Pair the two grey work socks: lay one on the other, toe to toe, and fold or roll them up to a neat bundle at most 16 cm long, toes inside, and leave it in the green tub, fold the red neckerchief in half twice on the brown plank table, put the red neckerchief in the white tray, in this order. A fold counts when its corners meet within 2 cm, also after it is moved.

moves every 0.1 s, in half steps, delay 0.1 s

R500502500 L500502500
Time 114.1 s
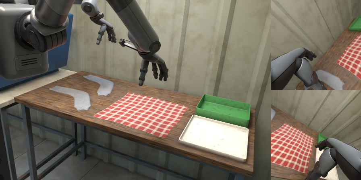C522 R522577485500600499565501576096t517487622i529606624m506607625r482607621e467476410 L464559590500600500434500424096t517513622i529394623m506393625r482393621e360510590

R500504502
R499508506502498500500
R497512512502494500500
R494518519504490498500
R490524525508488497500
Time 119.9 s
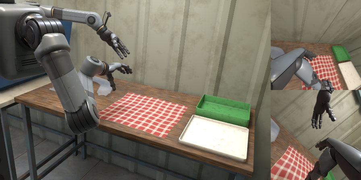C522 R487599539545583532542449575096t517487622i529606623m506607625r482607621e466589418 L487566569554555436457452423096t517513622i529394623m506393625r482393621e362526592

L504500502496498498500
L521500512484486496500e510496499
L549500532461466490500e526494498
L576498559442448481500e540496494
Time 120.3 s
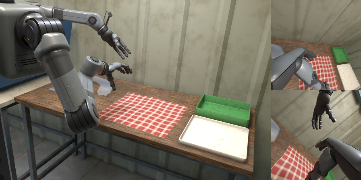C522 R487598539545583532542449575096t517487622i529606623m506607625r482607621e466589418 L491565571560547435461446425096t517513622i529394623m506393625r482393621e363526592

Re502504502 L588498586433434476500e549498489
R504504500e502502500 L584492605435430474500e551496487
L566488604445438475500e545492488
L540488583464454479500
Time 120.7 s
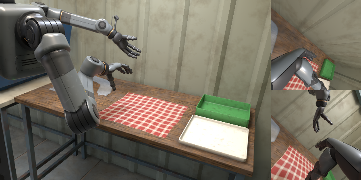C522 R487599539545583531542449575096t517487622i529606623m506607625r482607621e466589418 L509562590590508457481419444096t517513622i529394623m506393625r482393621e373526589

L517494549481474488500
hold
L501502506500496500500
hold
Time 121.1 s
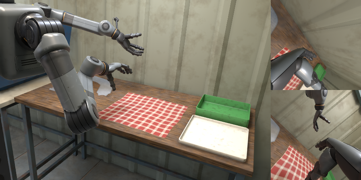C522 R487599539545583532542449575096t517487622i529606623m506607625r482607621e466589418 L513560599596496472483414452096t517513622i529394623m506393625r482393621e377527588

hold
L502502498498500498500
L509498489487498493500
L518490474468492483500
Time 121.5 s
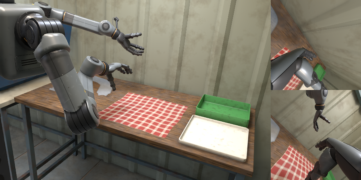C522 R487599539545583532542449575096t517487622i529606623m506607625r482607621e466589418 L513559599596495473482414453096t517513622i529394623m506393625r482393621e377526588

L528480461445484471500
L532472459422478461500
L526468473401470455500
L510472503383460453500
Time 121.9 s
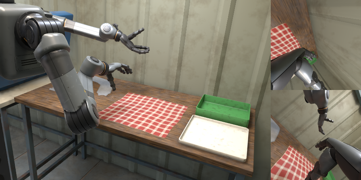C522 R487599539545583531542449575096t517487622i529606623m506607625r482607621e466589418 L519553592594465495465407493096t517513622i529394623m506393625r482393621e379535587

L493486535367452452500
L470516565357444453500e490606463
L448554587351440456500e484612453
L427594595352436460500e479606448
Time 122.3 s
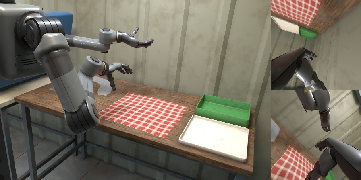C522 R487599539545583531542449575096t517487622i529606623m506607625r482607621e466589418 L515552604568469566429451550096t517513622i529394623m506393625r482393621e378555581

L414622586360436467500e477594444
L408638567371440474500e475580444
L410638545387444478500e475566446
L420622526408452485500e480552454
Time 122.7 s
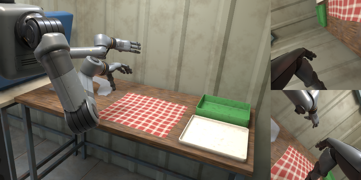C522 R487599539545583531542449575096t517487622i529606623m506607625r482607621e466589418 L495580622531542585405516527096t517513622i529394623m506393625r482393621e373576570

L439596512433464490500e485538465
L462560502459478494500e490522479
L484528500482490498500e497508490
hold
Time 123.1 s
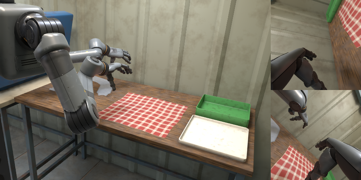C522 R487599539545583532542449575096t517487622i529606623m506607625r482607621e466589418 L483598623518573565404528496096t517513622i529394623m506393625r482393621e369584562

L502504500
hold
L500502502
hold
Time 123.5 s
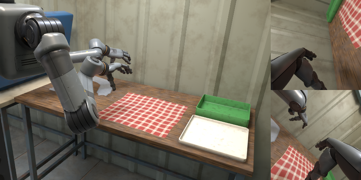C522 R487599539545583532542449575096t517487622i529606623m506607625r482607621e466589418 L483599623518574565404528495096t517513622i529394623m506393625r482393621e369585561

R497504506498498502500t500503501i500497501m500496500r500496500 L494504505498496500500t500497501i500503501m500504500r500504500
R488510525497492506500t500509502i499491501m500491500r501491500 L480510518490488503500t500491502i499509501m500509500r501509500
R480516546491486511500t500511501i499489501m500488500r501488500 L461516534482478506500t500489501i499511501m500512500r501512500
R470522567485480513500t500510501i499488500m500488500r501488500 L441524552476466506500t500489501i499512500m500512500r501512500
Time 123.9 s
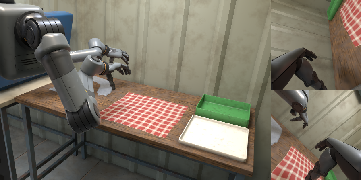C522 R485600542541585531541452577090t517493624i528599625m506601625r483600621e467589420 L480600625513577562404526488090t517507624i528401625m506400625r483400621e369585561

R462528582484476518500t500511500i499489500m500488500r501488500 L426528565470456505500t500489500i499511500m500512500r501512500
R458530590482476520500t500511500i499489500m500488500r501488500 L418530570468452501500t500489500i499512500m500512500r501512500
R458530592480474520500t500511500i499488500m500488500r501488500e532492601 L416530570466452499500t500489500i499512500m500512500r501512500
R458530592480474518500t500511500i499490500m500489500r501490500e530484604 L414532570465450495500t500489500i499510500m500511500r501510500
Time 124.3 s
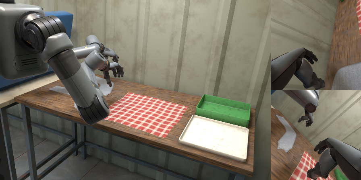C522 R476606560525593525532467589061t517507624i527584625m506585625r484584621e472591437 L463606639494589544413518453061t517493624i527416625m506415625r484416621e369584562

R458530592480474518500t500509500i500495500m500495500r500495500 L414528570467450491500t500491500i500505500m500505500r500505500
R458530592478476518500t500502500i500497500m500497500r500497500 L412530571469448489500t500498500i500503500m500503500r500503500
R458532592477476516500t500502500 L410532571471448487500t500498500
R460534590479478514500t500502500i500497500m500498500 L414536568472450483500t500498500i500503500m500502500
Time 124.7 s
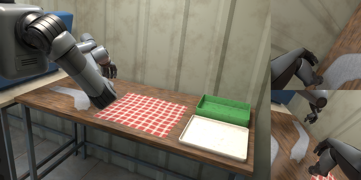C522 R467612579510599512517486598045t517515624i526577625m506577625r485577621e476587460 L443612653489598517438507422045t517484624i526423625m506423625r485423621e369582565

R464540582481480514500t500500499i500499500m500499500 L423540561476454482500t499500500i500501500m500501500
R475552559487486509500t500501500 L444552543485466487500t500499500
R487562535492492505500i500501500 L466560525493480493500i500499500
R497560512496498502500 L489554509498492496500
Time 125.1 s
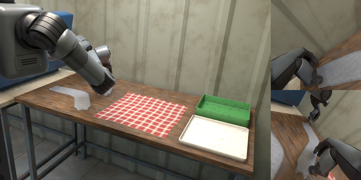C522 R460622594501600500505500600043t517516624i526575625m506576625r485576621e473580480 L429623664499600499464499407042t517483624i526425625m506424625r485424621e369579568

R502546502 L500542500
R504528498 L502524498
R500510500
L500502502
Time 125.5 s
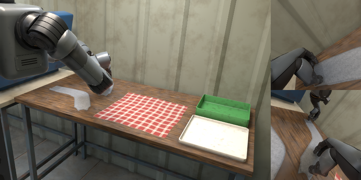C522 R460630595501600499504501600043t517517624i526576625m506576625r485576621e470581482 L428630664500600498466498406042t517483624i526424625m506424625r485424621e370579568

hold
L500502500
hold
hold
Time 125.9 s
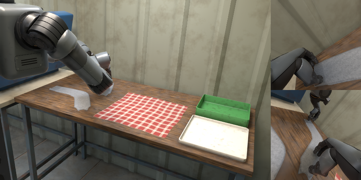C522 R459630595501600499505501600043t517517624i526576625m506576625r485576621e470581482 L428630664500600499466499406042t517483624i526424625m506424625r485424621e370579568

hold
hold
L502504502
L504504502
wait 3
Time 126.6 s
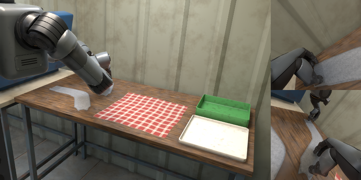C522 R459630595501600499505501600043t517517624i526576625m506576625r485576621e470581482 L428630664500600499466499406042t517483624i526424625m506424625r485424621e370579568

R500508500 L500508500
R502522500 L500520502
R502534500 L502530504
R502536500 L502532504
R502532500 L502528502
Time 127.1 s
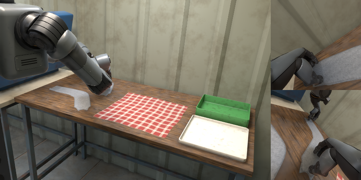C522 R460633595501600499505501600043t517517624i526576625m506576625r485576621e469582482 L428633665500600499466498406042t517483624i526424625m506424625r485424621e371578568

R502522500 L502520500
R502514498 L502512500
R500512500 L500514498
R500514502 Li500499500m500499500
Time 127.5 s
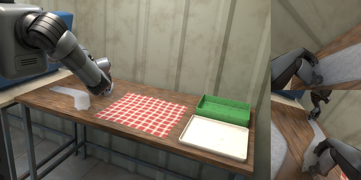C522 R460638594501600499504501600043t517517624i526576625m506576625r485576621e468583482 L428636665500600499466499406042t517483624i526425625m506425624r485424621e372578568

R502516502 L500516500
hold
hold
Rt500505500i500496500m500497500r500496500 L502518500t500496500i500504500m500503501r500504500
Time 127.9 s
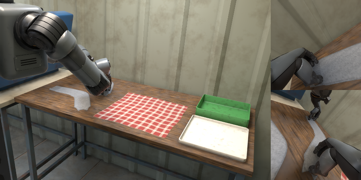C522 R460638595501600500504500600042t517517624i526575625m506575624r485576621e468583482 L428636665500600500466500406042t517482624i526424625m506424624r485424621e372577568

R502516502t500506500i500495500m500495500r500495500 Lt500495500i500505500m500504501r500505500
R502516504r500495500 Lt500494500m500504500r500505500
R503516506t500505500i500495500m500495500r500495500 Lt500495500i500505500m500505500r500505500
R503516506t500506500i500495500m500496500r500495500 Lt500495500i500505500m500505500r500505500
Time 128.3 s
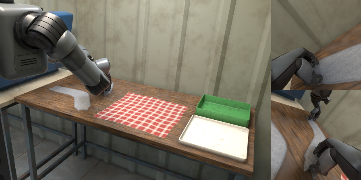C522 R460638595501600500504500600034t517521624i526572625m506571624r485571621e468582483 L429636665500600500466500406034t517479624i526428625m506428624r485429621e372577568

R503516506i500495500m500496500r500495500 L500520500t500494499i500505500m500505500r500505500
Rt500506499i500495500m500496500r500495500 Lt500494499i500505500m500505500r500505500
R502516504t500506499i500495500m500496500r500494500 Lt500494500i500505500m500504500r500505500
R505516506t500505500i499495500m500496500r500494500 Li500505500m500504500r500505500
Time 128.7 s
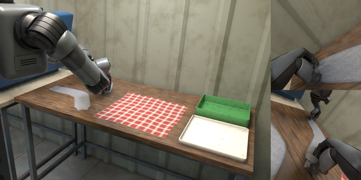C522 R459638596501600500504500600024t517526624i525567625m506566624r486565621e467582484 L429636665500600500466500406023t517474623i525434625m506434624r486435621e373577568

R505516506498500502500t500504500i499495500m500496500r501494500 Lt500496500i500505500m500504500r500505500
R504516504t500504500i500495500m500496500r501494500 Lt500494500i500505500m500504501r500505500
R504516504498500500500t500505500i499494500m500496500r501494500 Lt500494500i500505500m500504501r500506500
R505516506t500505500i499494500m500496500r501494500 Lt500494500i499505500m500505500r501506500
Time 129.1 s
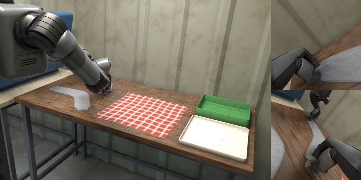C522 R460638597500600501504499600014t517531624i525562625m506561624r487557621e467582485 L429636665500600500466500406014t516470624i525439625m506439625r486441621e373577568

R505516506t500505500i499494500m500496501r501494500 Lt500493500i499505500m500505500r501506500
R504518504t500505500i499494500m500496501r501494499 Lt500493499i499506500m500505500r501506500
R502518504t500505500i499493500m500495500r500495499 L500520500t501498499i499506500m500505500r501506500
R504518504t500506500i499493499m500494500 L500520500i499506499m500505500
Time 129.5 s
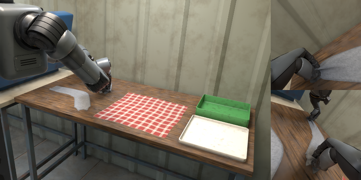C522 R460638599500600501504499600003t517536624i524555626m506556625r487550621e466581486 L429636665500600499466499406003t516465624i524445625m506445625r487449621e373577568

R504518502t500506500i499493499m500494500 Li499507499m500505500
Rt500503499m500494499 Lm500505500
R504518500t501508498m500498499 Lt501490497i500505498m500501499
Rt502521493i499489496m500495497 Lt502478492i499512495m500504497
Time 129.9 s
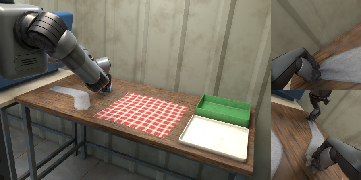C522 R459638599500600501504499600000t516535625i524551625m506552625r487548621e466581486 L429636665500600500466500406000t517467624i524449625m506451625r487452621e373577568

Rt504532487i499483493m500492496 Lt504467486i499518492m500507495
Rt505537483i498479491m500490495
hold
Lt505468486i498519491
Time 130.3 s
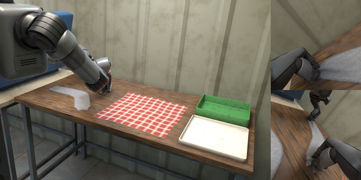C522 R459638599500600500504500600000t516537625i524551625m506552625r487548621e466581487 L429636665500600499466499406000t516464624i524449625m506450624r487452621e373577568

R506510501 L502512500m500509496
R505490510 L508494495
R506466520 L515468491t505468485
R503438528 L523440484i498520491
R500424526 L526424479
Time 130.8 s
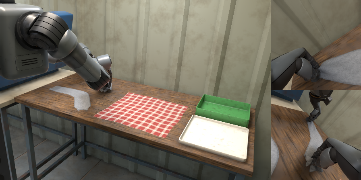C522 R460633602500600499504501600000t516538625i524551625m506552625r487548621e467579488 L431632663500600499466499406000t516464624i524449625m506450625r487452621e372579567

R501418528 L526422479m500509495
R503422530e513458533 L528424481t505467485i498520490m500510495
R503426532498500500500e521446534 L528426481
R503430528e519448532 L527432483
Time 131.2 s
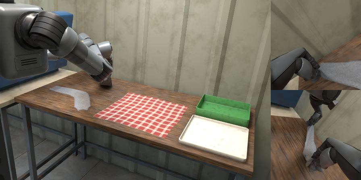C522 R460615608500600499504501600000t515538625i524551625m506552625r487548621e468572494 L437614659500600499466499406000t516463624i524449625m506450625r487452621e373579567

R502444522e508460525 L521444486
R499462514 L515460489
R501482508 L508482495
hold
